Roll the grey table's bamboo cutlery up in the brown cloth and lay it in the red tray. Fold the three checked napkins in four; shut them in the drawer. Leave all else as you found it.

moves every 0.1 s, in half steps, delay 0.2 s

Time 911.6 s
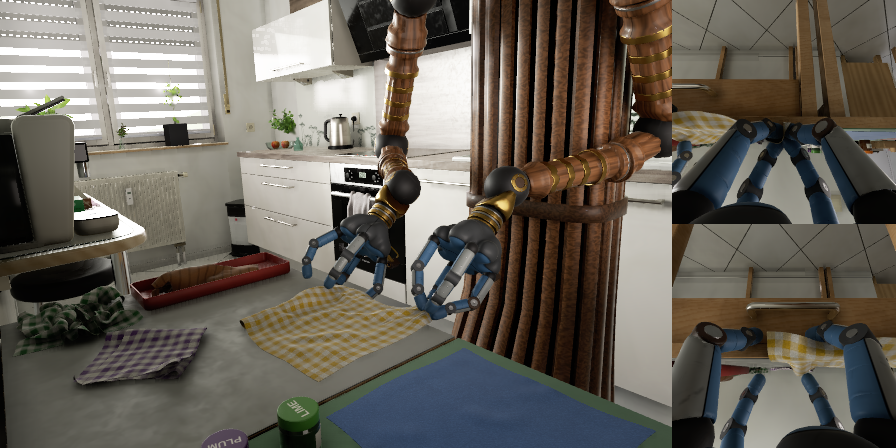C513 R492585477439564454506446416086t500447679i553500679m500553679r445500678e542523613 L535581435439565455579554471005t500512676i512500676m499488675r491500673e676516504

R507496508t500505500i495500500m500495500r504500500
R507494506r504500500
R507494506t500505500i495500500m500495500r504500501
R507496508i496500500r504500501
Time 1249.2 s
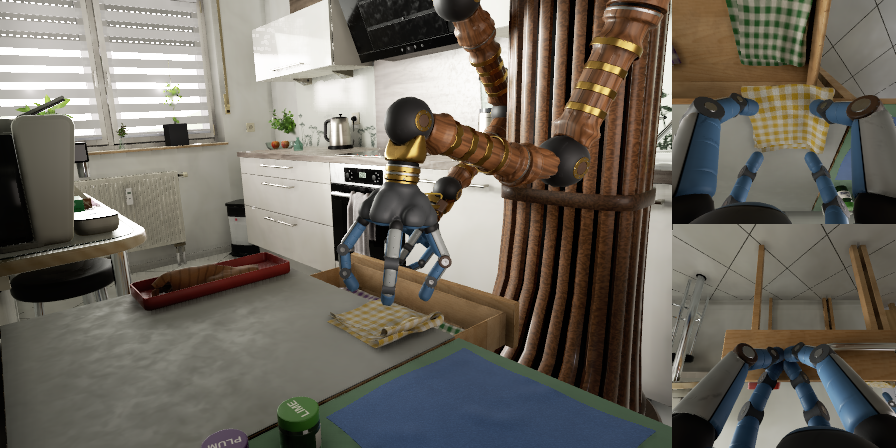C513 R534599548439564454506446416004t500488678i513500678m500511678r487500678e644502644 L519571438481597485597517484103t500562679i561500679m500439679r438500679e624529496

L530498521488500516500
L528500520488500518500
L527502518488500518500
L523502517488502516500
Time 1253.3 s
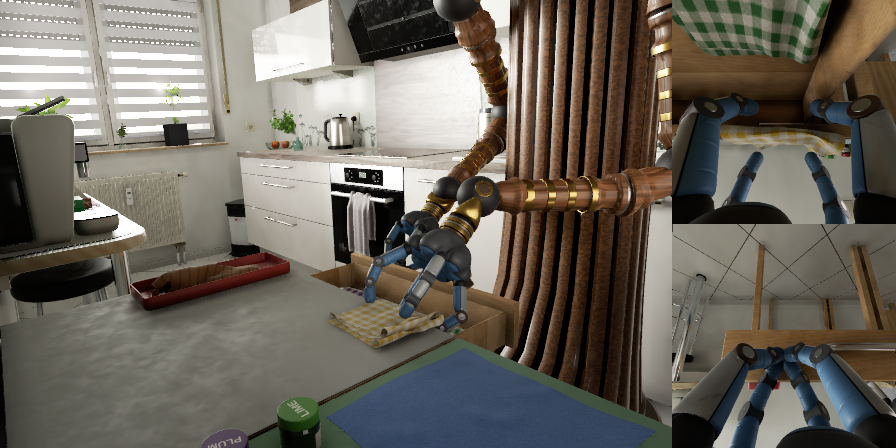C513 R534599548439564454506446416004t500488678i513500678m500511678r487500678e644502644 L523586439439565454579554470104t500562679i561500679m500438679r438500679e671534477

L493500496
L491500496
L491502496
L493502496
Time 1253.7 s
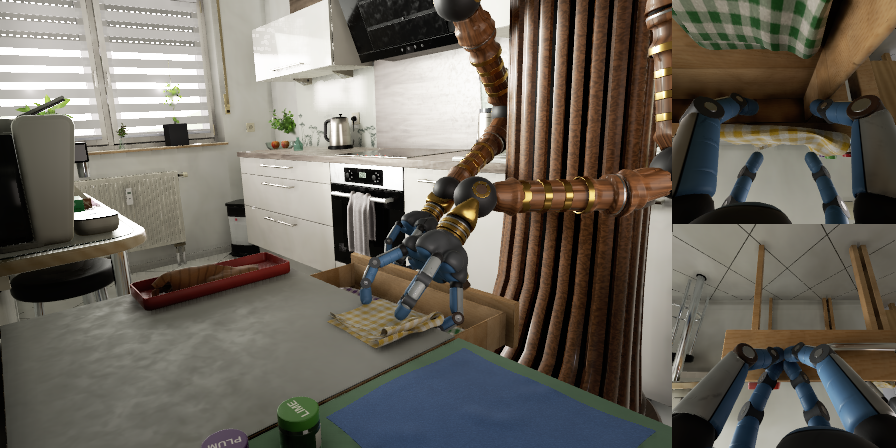C513 R534599548439564454506446416004t500488678i513500678m500511678r487500678e644502644 L521586438439565455579554470104t500562679i561500679m500438679r438500679e669534478

L493500496
L492500498
L494500499
hold
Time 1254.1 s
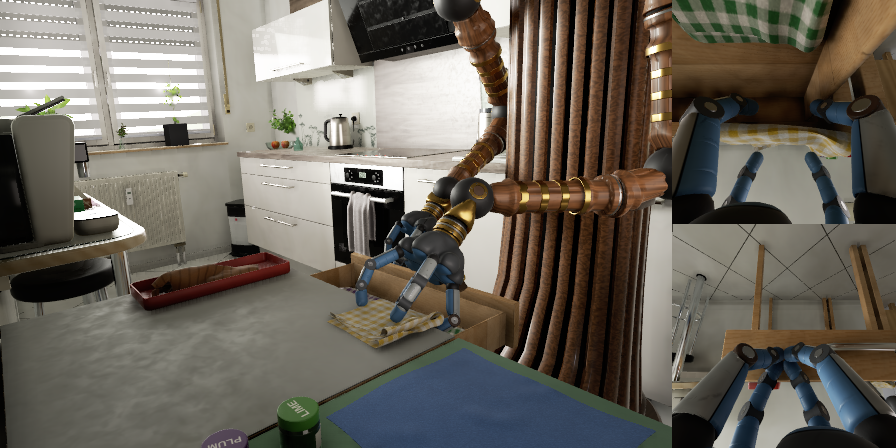C513 R534599548439564454506446416004t500488678i513500678m500511678r487500678e644502644 L519586437439565454579554470104t500562679i561500679m500438679r438500679e667534479

L502500502
hold
Li499500500m500501500r501500500
Lt500498500i497500500m500503500r503500500
L501498504t500494499i491500499m500509499r509500499
L503498505t500496500i497500500m500503500r504500500
L503498505t500496499i494500499m500506499r506500499
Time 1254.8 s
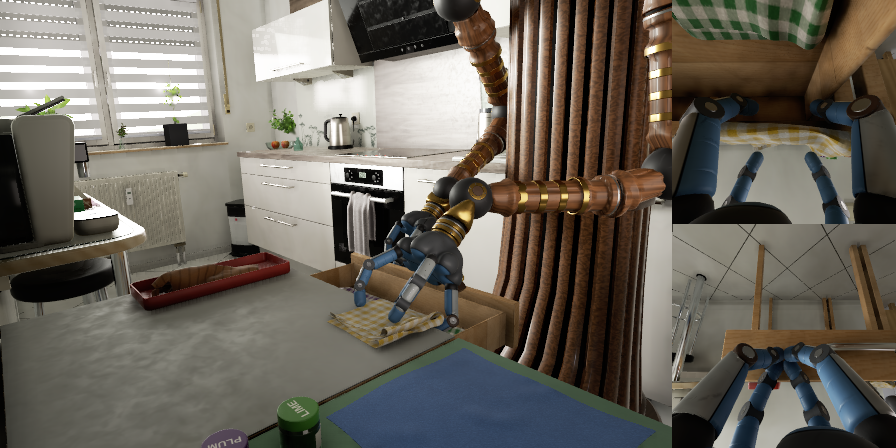C513 R534599548439564454506446416004t500488678i513500678m500511678r487500678e644502644 L519586436439565454579554470102t500562679i561500679m500439679r439500679e666534480

L505498505t500499500i499500500m500501500r501500500
L507498508t500498500i497500500m500503500r503500500e499498494
L510498508t500495500i493500499m500507499r507500499
L512498511t500497501i497500501m500503501r503500501
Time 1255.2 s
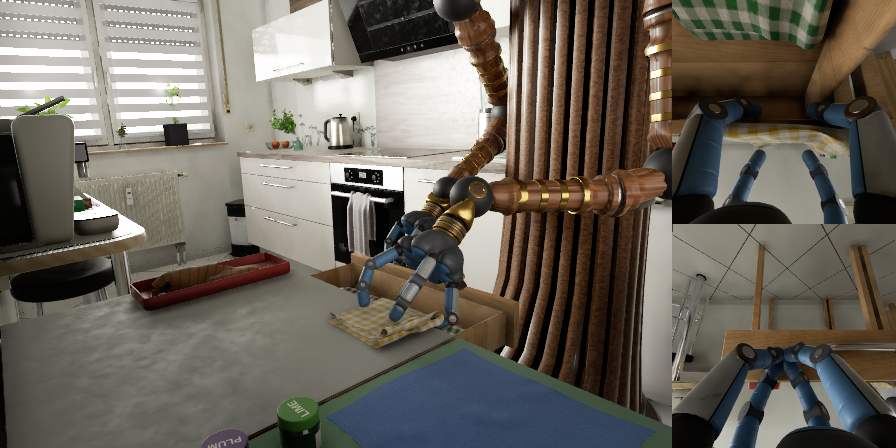C513 R534599548439564454506446416004t500488678i513500678m500511678r487500678e644502644 L519585437439565454579554470091t500556678i554500678m500446678r445500678e667534479

L512498511t500496501i502500501m500503501r503500501
L510498510t500499500i499500500m500501500r501500500
L509496508t500493498i489500497m500510497r510500497
L507496508t500489497i481500495m500517495r517500495
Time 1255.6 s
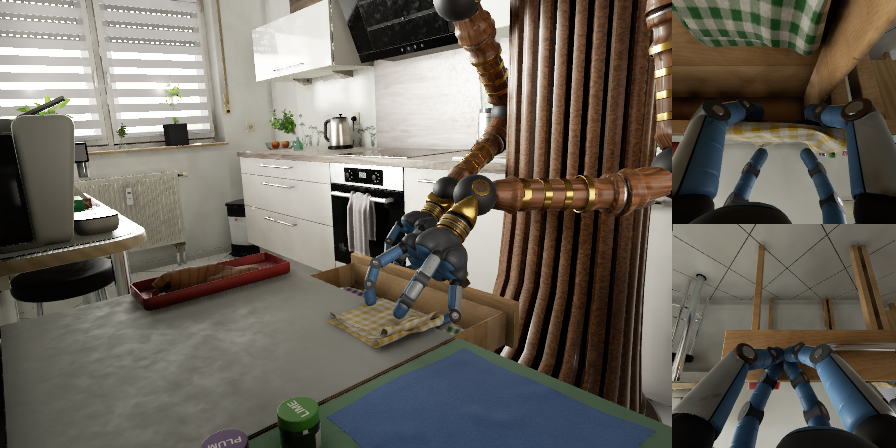C513 R534599548439564454506446416004t500488678i513500678m500511678r487500678e644502644 L522585438439564454579554470083t500552679i552500679m500449679r449500679e669534477

L505496507t500497501i498500501m500503501r503500501
L505494505t500502502m500495503r495500503
L505494505t500499500i499500501m500501501r501500501
L505496505t500491497i487500496m500512496r512500496
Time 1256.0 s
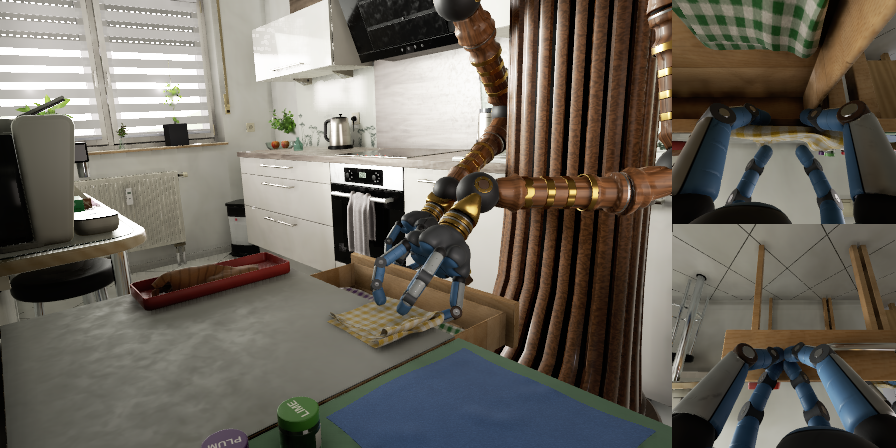C513 R534599548439564454506446416004t500488678i513500678m500511678r487500678e644502644 L523584440439565454579554470063t500544677i540500676m500461676r461500676e671533476

L503498505t500487496i481500494m500518494r518500494
L503500505t500490497m500514495r514500495
L503500505t500493498i491500497m500509497r509500497
L503498503t500495499i494500499m500506499r506500499
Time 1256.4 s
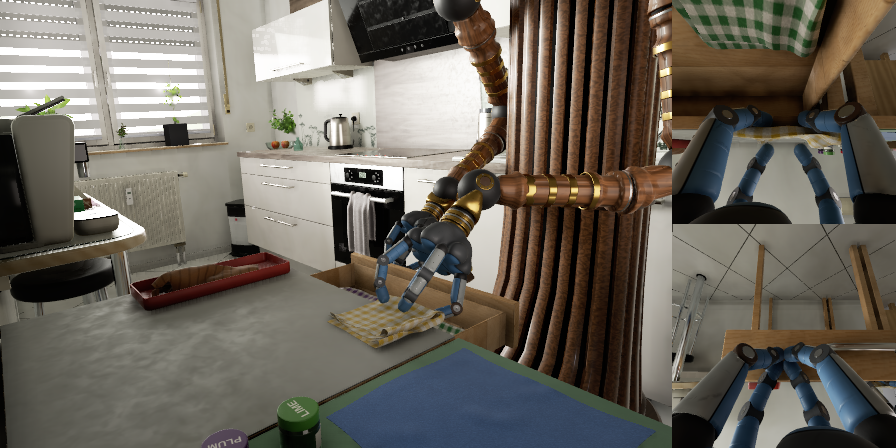C513 R534599548439564454506446416004t500488678i513500678m500511678r487500678e644502644 L524583440439565455579554470050t500538676i533500675m500468675r467500675e672533476

L503498505t500496500
L503498505t500497500i496500500m500504500r504500500
Lt500496500i496500500m500504500r504500500
L501498504i496500499m500504499r504500499
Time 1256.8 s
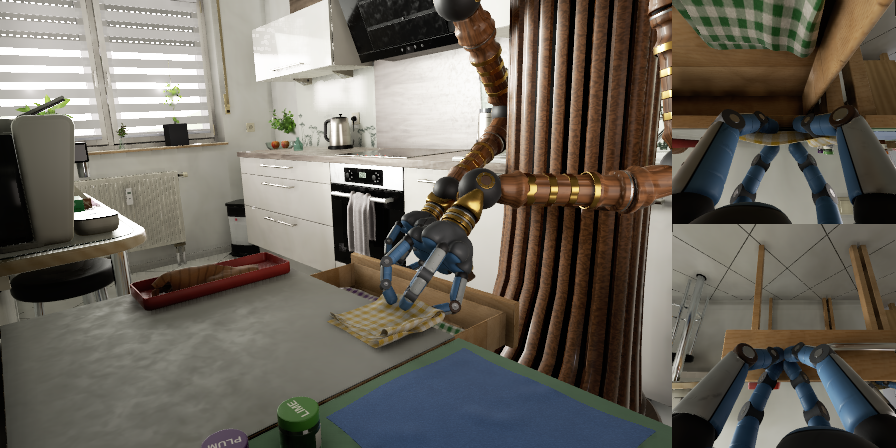C513 R534599548439564454506446416004t500488678i513500678m500511678r487500678e644502644 L525582441439565454579554470032t500529674i523500672m500478672r477500672e673533476

L503498505t500496500i496500499m500504499r504500499
L503498505t500496499i496500499m500504499r504500499
L501498504
L501498504t500497500i497500500m500503500r503500500
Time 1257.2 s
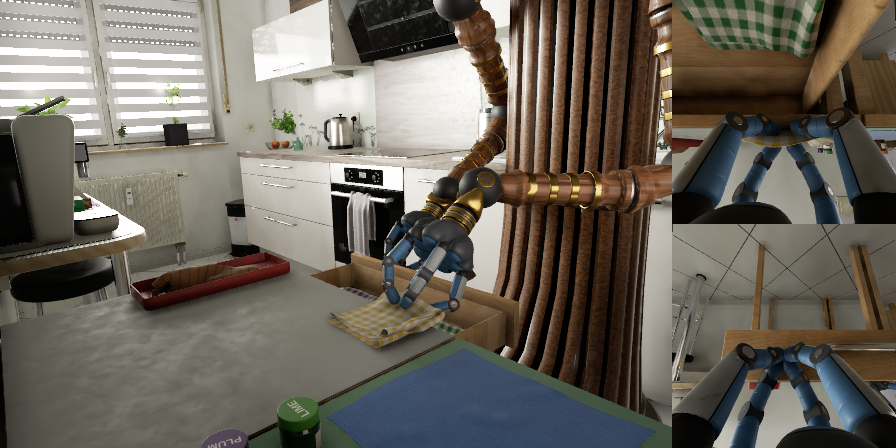C513 R534599548439564454506446416004t500488678i513500678m500511678r487500678e644502644 L525582441439565454579554470024t500526674i519500672m500482672r481500672e673533475

L503498505i497500500
Lt500498500m500502500r502500500
L503500505t500497499i497500499m500503499r503500499
L503500505i497500499m500503499r503500499
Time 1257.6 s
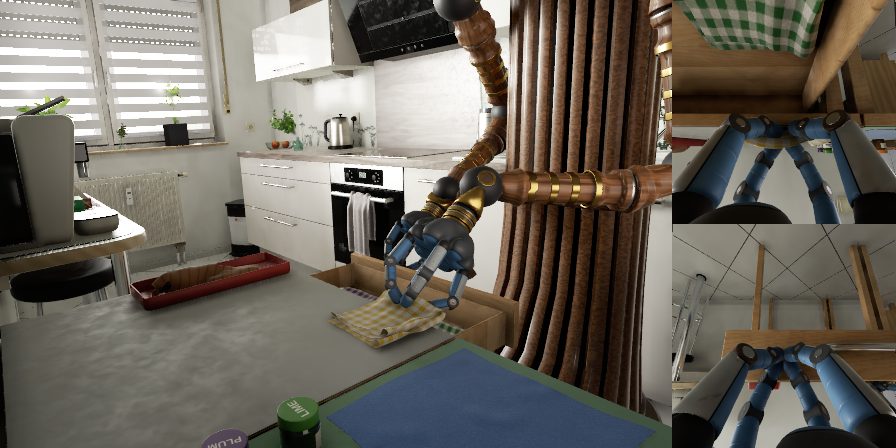C513 R534599548439564454506446416004t500488678i513500678m500511678r487500678e644502644 L525581441439565455579554470017t500522674i515500672m500485672r485500672e673533475

Lt500498500
L503500503i497499499m501503499r502500500
L503500505t500499500i497499499r502500500
L503500505t500498500i496499499m501504499r503500500
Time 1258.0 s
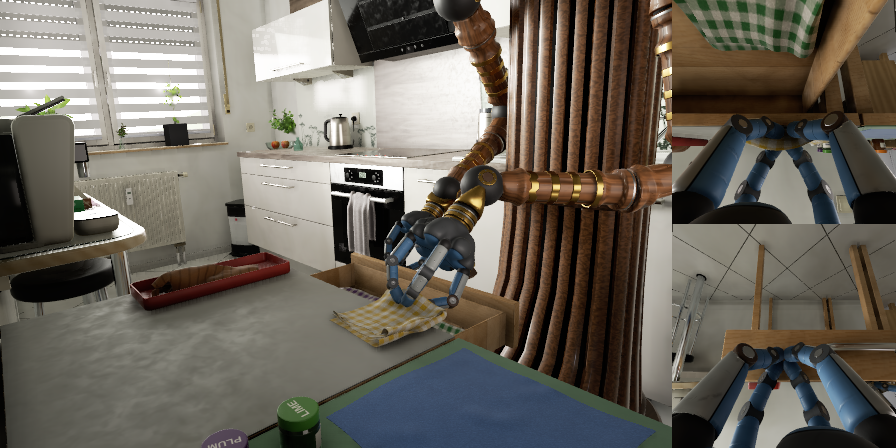C513 R534599548439564454506446416004t500488678i513500678m500511678r487500678e644502644 L526581441439565454579554470012t500519673i514501672m499486672r487500671e674533475

Lr503500499
L503500505t500498500r503500499
L503502505t500497499i495499498m501505498r504500498
Li494499498
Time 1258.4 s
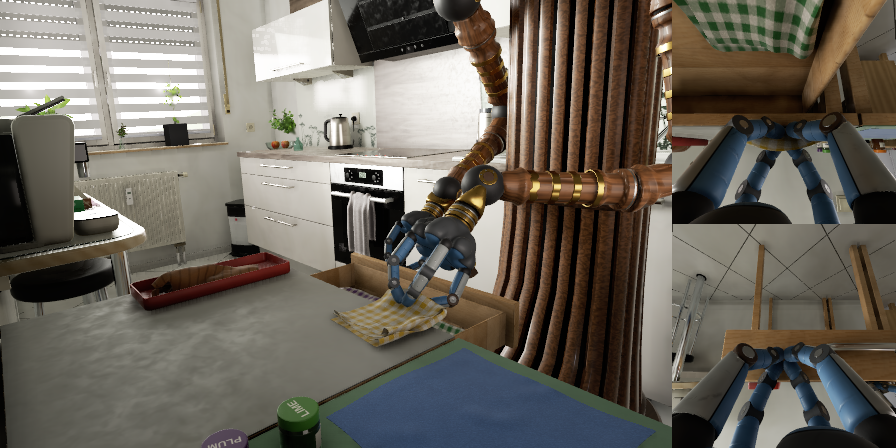C513 R534599548439564454506446416004t500488678i513500678m500511678r487500678e644502644 L526581442439565454579554470011t500517674i513501673m499487672r488500672e674533475

L503502503m501506497r505500498
L503500505
L503500505t500497499i494498497
hold
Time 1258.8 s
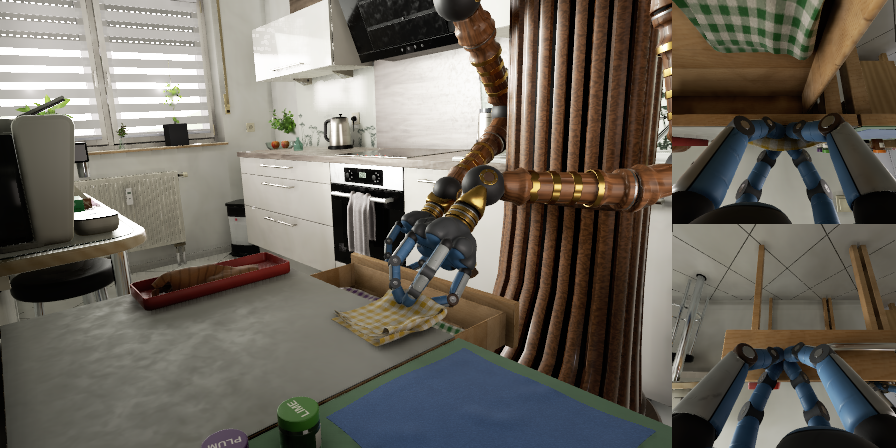C513 R534599548439564454506446416004t500488678i513500678m500511678r487500678e644502644 L527581442439565454579554470009t500517674i513502673m499487673r488500672e675533475

Lm501506497r506500497
Lm501507497
L501502504t500497499i493498497
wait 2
L502500502t500496498m502508496r507500497
Li492498496
hold
Lr508500496
Lt500496498
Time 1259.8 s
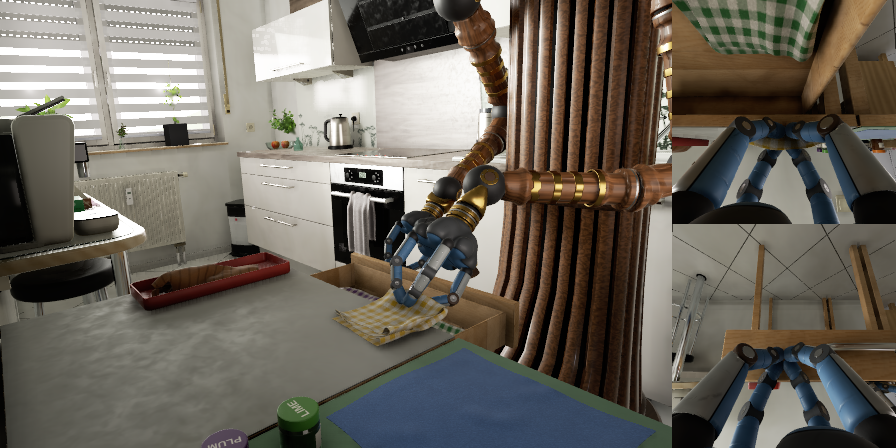C513 R534599548439564454506446416004t500488678i513500678m500511678r487500678e644502644 L527581442439565454579554470008t500515675i512502674m499488674r488499674e675533474

hold
Lt500495498
hold
Li491498495m501509495
hold
L502498502
L502494502502500498500r509501495
L501488504503500497500
L501480504503500495500
L503476505506500491500t500495497
